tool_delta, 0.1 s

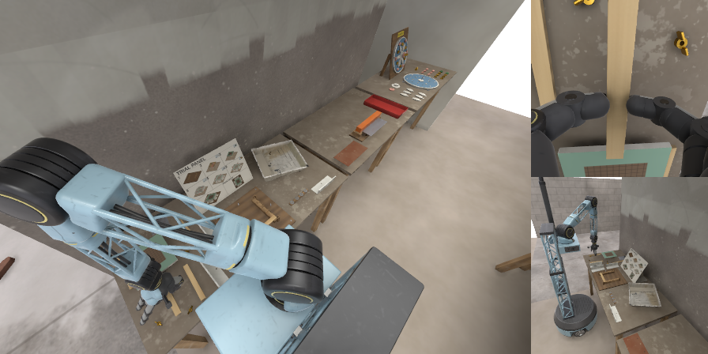R -425 1006 178, -6 100 -5, -74 -8 -66, 16, tips 0 -22 158, 30 114 166, 0 17 160, -30 108 170. Base. Head -43 50. Camera 1082, 0 77 64, 100 0 0

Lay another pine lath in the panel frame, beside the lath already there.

R497436488501499519485t500507497i500495503m500488494r500502498 B500500500
